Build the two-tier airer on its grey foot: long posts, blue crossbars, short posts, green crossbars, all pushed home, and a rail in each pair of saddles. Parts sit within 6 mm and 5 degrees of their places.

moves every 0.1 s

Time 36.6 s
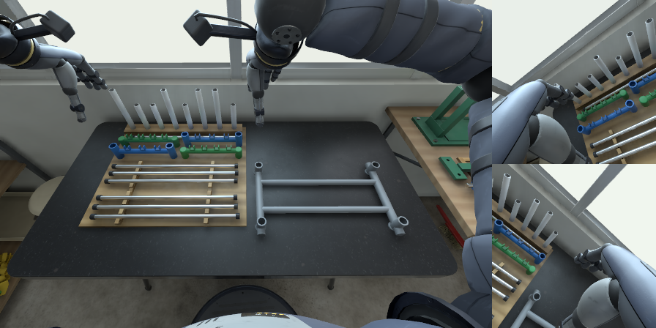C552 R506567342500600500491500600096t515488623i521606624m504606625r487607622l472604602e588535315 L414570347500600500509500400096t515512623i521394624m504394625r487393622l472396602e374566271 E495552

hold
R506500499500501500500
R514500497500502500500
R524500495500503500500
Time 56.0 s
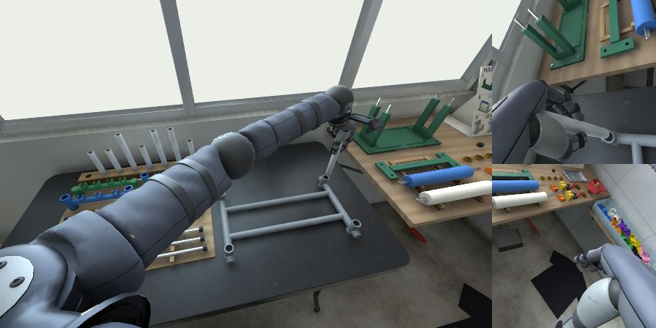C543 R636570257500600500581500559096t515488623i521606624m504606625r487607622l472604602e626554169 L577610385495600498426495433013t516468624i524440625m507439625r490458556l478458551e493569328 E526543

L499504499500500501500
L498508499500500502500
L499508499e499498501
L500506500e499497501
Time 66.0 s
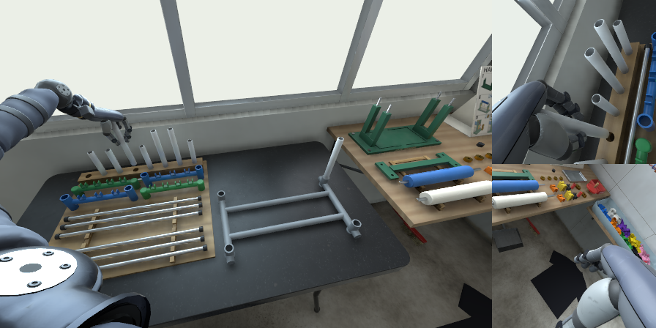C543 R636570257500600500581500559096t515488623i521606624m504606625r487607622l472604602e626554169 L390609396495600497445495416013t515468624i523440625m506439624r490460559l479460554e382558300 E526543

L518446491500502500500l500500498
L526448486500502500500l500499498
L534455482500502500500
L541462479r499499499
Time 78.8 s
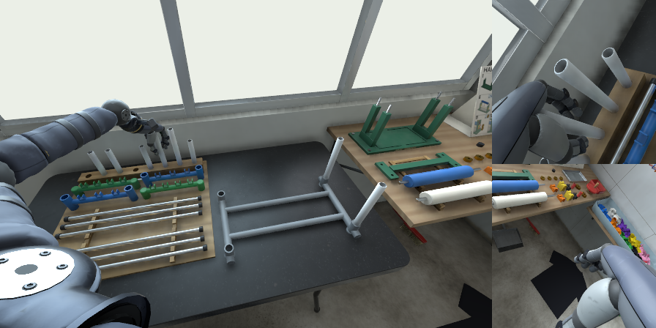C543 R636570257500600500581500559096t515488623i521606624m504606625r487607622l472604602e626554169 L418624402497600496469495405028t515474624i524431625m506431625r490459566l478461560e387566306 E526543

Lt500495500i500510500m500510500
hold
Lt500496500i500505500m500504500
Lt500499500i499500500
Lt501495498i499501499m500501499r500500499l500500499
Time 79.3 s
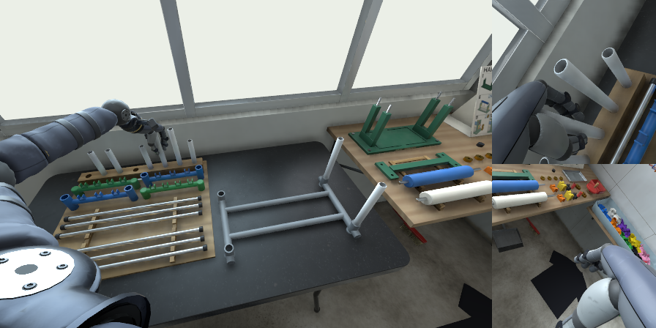C543 R636570257500600500581500559096t515488623i521606624m504606625r487607622l472604602e626554169 L418624402497600495469495405016t515470625i524440625m507439625r490459566l478461560e387566306 E526543

Lt501491497i499503498m499504498r500500497l501500497
hold
L500499500m500504499r500500497l501499497
L500491500t500492498i500503500r500500497l501499497
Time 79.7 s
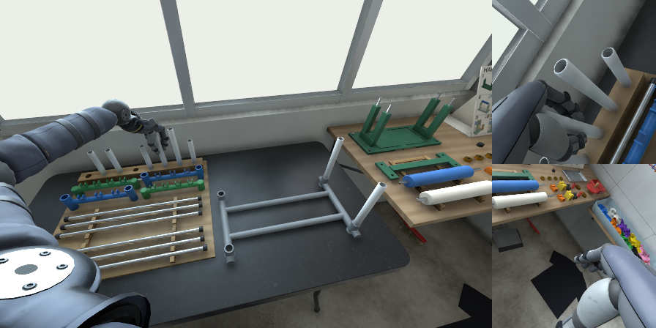C543 R636570257500600500581500559096t515488623i521606624m504606625r487607622l472604602e626554169 L418624402497600495469494405014t515469624i523440624m506439625r490459562l479461556e387566306 E526543

L500481500
L500470500r500500497l500500498
L500461499t500491498i499504499m499505498r500500497l500500498
L502452497l500500498
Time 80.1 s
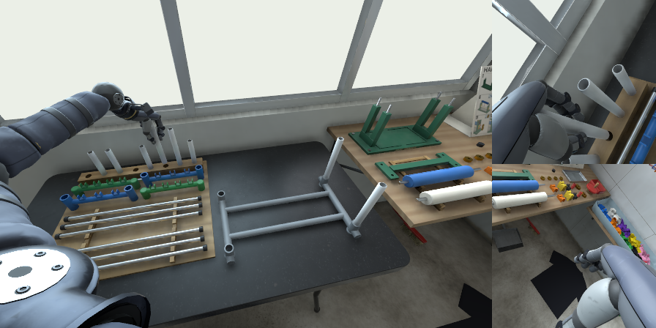C543 R636570257500600500581500559096t515488623i521606624m504606625r487607622l472604602e626554169 L418612402497600496469495405013t515469624i524441625m506439625r490460559l479460554e386563306 E526543

L505445493
L509444485m500505498r499499498l500499499
L514448476
L520457466
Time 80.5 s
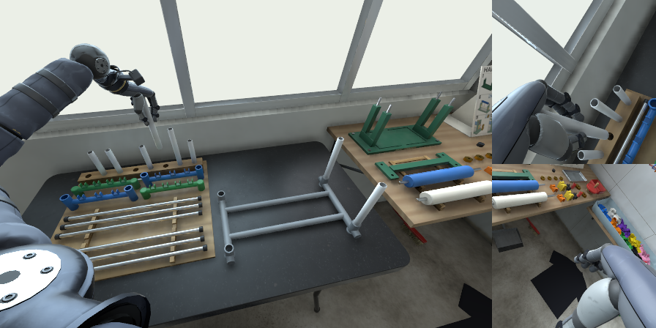C543 R636570257500600500581500559096t515488623i521606624m504606625r487607622l472604602e626554169 L422589395497600496469495405013t515469624i523441625m506440625r490459557l479459552e384559304 E526543

L526467459500500500500r500499499l500499499
L532478455
L538489455
L544501461
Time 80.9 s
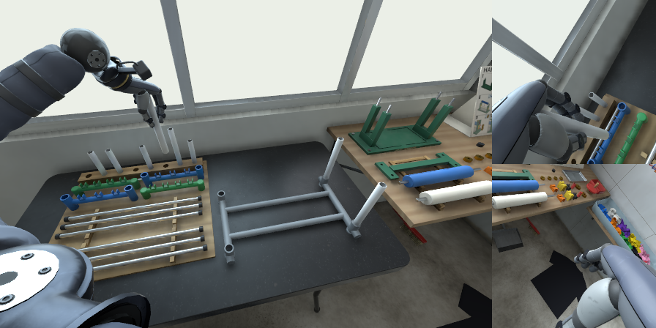C543 R636570257500600500581500559096t515488623i521606624m504606625r487607622l472604602e626554169 L438578375496600497469496405013t515469624i523441625m506440625r490458556l478459551e380554298 E526543

L549512469
L552522479
L552529487e519516528
L550532492
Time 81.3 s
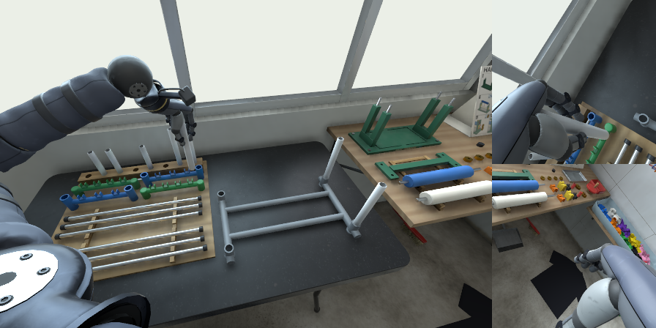C543 R636570257500600500581500559096t515488623i521606624m504606625r487607622l472604602e626554169 L461588366496600496469495405013t515469624i523441625m506440625r490458556l478459551e385559305 E526543

L546532494
L539533495
L532531496
L521528497
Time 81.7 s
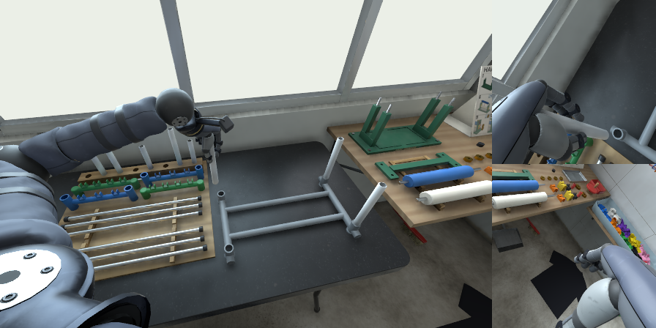C543 R636570257500600500581500559096t515488623i521606624m504606625r487607622l472604602e626554169 L477602364497600496469495405013t515469624i523441625m506440625r490458556l478459551e395568315 E526543

L512525498
L505520499
L501515500
L500508500
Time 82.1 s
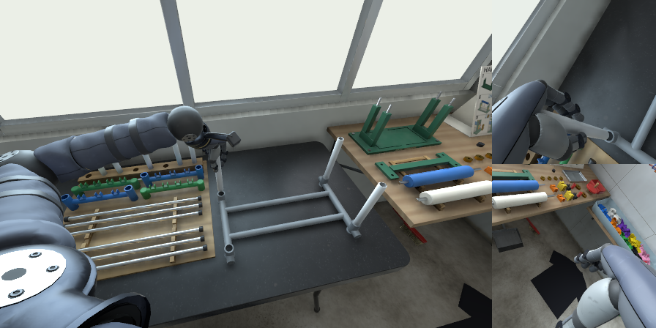C543 R636570257500600500581500559096t515488623i521606624m504606625r487607622l472604602e626554169 L479610364497600496469495405013t515469624i523441625m506440625r490458556l478459551e397571316 E526543

hold
hold
L500503500502500501500
L500506499504500502500
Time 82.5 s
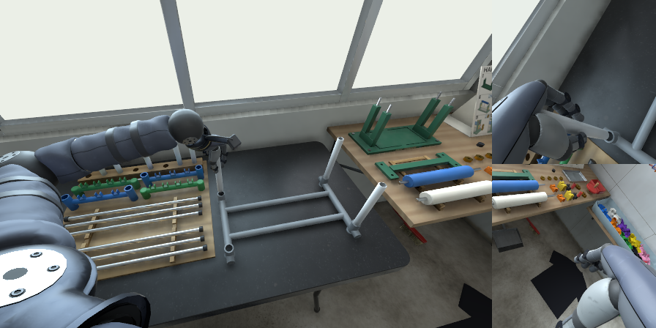C543 R636570257500600500581500559096t515488623i521606624m504606625r487607622l472604602e626554169 L479611364496600498469497405013t515469624i523441625m506440625r490458556l478459551e397572316 E526543

L500507499
L500506500501500501500
L500506500
L500507500
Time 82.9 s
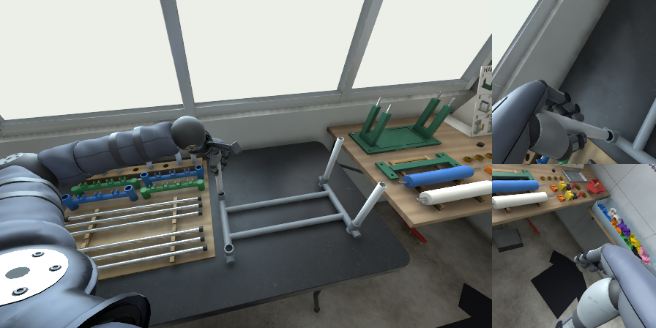C543 R636570257500600500581500559096t515488623i521606624m504606625r487607622l472604602e626554169 L479614364494600500469498405013t515469624i523441625m506440625r490458556l478459551e397573316 E526543

L500508500
L500509499
hold
L499509500
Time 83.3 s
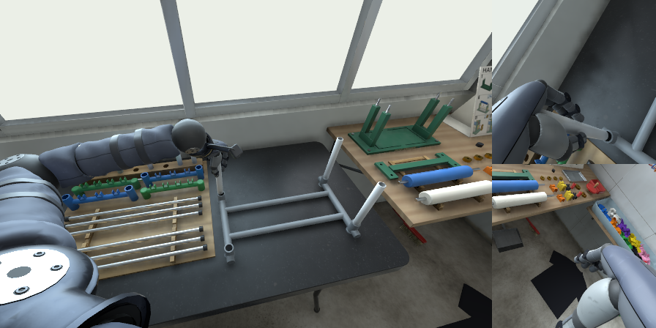C542 R636570257500600500581500559096t515488623i521606624m504606625r487607622l472604602e626554169 L479615365495600501469499405013t515469624i523442625m506440624r490458556l478459551e397573316 E526543

hold
hold
L499504500
L499499500
L499494500
